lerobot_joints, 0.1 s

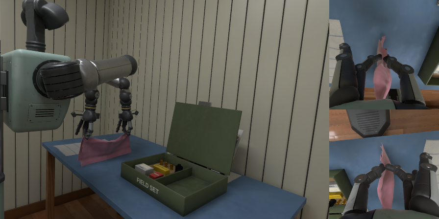R joints 107 -16 -102 93 -70 20 112, 345 168 965, -10 0 -100, 3 100 0, 0, tips 0 -5 145, 23 85 142, 0 10 145, -23 78 145. L joints 108 26 -119 89 -66 12 -118, 610 161 957, 11 -2 -99, -2 -100 1, 0, tips 0 5 145, 23 -84 143, 0 -11 146, -23 -86 142. Torso joints 747. Base. Camera -175 -929 1266, 71 70 -11, 70 -71 7
{"right_j1.pos": 106.5, "right_j2.pos": -15.5, "right_j3.pos": -102.4, "right_j4.pos": 93.4, "right_j5.pos": -70.2, "right_j6.pos": 19.9, "right_j7.pos": 111.9, "right_grip.pos": 0, "right_thumb_x.pos": 0.0, "right_thumb_y.pos": -5.1, "right_thumb_z.pos": 144.6, "right_index_x.pos": 23.0, "right_index_y.pos": 85.3, "right_index_z.pos": 142.3, "right_middle_x.pos": 0.0, "right_middle_y.pos": 10.5, "right_middle_z.pos": 145.5, "right_ring_x.pos": -23.0, "right_ring_y.pos": 78.0, "right_ring_z.pos": 144.8, "left_j1.pos": 108.4, "left_j2.pos": 25.6, "left_j3.pos": -118.8, "left_j4.pos": 88.8, "left_j5.pos": -66.0, "left_j6.pos": 11.7, "left_j7.pos": -118.0, "left_grip.pos": 0, "left_thumb_x.pos": 0.0, "left_thumb_y.pos": 5.3, "left_thumb_z.pos": 144.8, "left_index_x.pos": 23.0, "left_index_y.pos": -84.3, "left_index_z.pos": 142.9, "left_middle_x.pos": 0.0, "left_middle_y.pos": -10.9, "left_middle_z.pos": 146.4, "left_ring_x.pos": -23.0, "left_ring_y.pos": -86.5, "left_ring_z.pos": 141.7, "t1.pos": 747.1, "forward.pos": 0.0, "left.pos": 0.0, "turn_left.pos": 0.0}

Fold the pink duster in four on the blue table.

{"right_j1.pos": 105.4, "right_j2.pos": -12.6, "right_j3.pos": -102.8, "right_j4.pos": 97.5, "right_j5.pos": -69.9, "right_j6.pos": 17.9, "right_j7.pos": 112.8, "right_grip.pos": 0, "right_thumb_x.pos": 0.0, "right_thumb_y.pos": 23.9, "right_thumb_z.pos": 125.1, "right_index_x.pos": 23.0, "right_index_y.pos": 85.8, "right_index_z.pos": 141.9, "right_middle_x.pos": 0.0, "right_middle_y.pos": -31.2, "right_middle_z.pos": 115.9, "right_ring_x.pos": -23.0, "right_ring_y.pos": 77.6, "right_ring_z.pos": 145.0, "left_j1.pos": 106.4, "left_j2.pos": 23.0, "left_j3.pos": -118.4, "left_j4.pos": 87.8, "left_j5.pos": -65.1, "left_j6.pos": 10.4, "left_j7.pos": -116.2, "left_grip.pos": 0, "left_thumb_x.pos": 0.0, "left_thumb_y.pos": -23.7, "left_thumb_z.pos": 124.7, "left_index_x.pos": 23.0, "left_index_y.pos": -88.3, "left_index_z.pos": 139.8, "left_middle_x.pos": 0.0, "left_middle_y.pos": 33.9, "left_middle_z.pos": 113.7, "left_ring_x.pos": -23.0, "left_ring_y.pos": -88.9, "left_ring_z.pos": 139.9, "t1.pos": 747.2, "forward.pos": 0.0, "left.pos": 0.1, "turn_left.pos": 0.0}
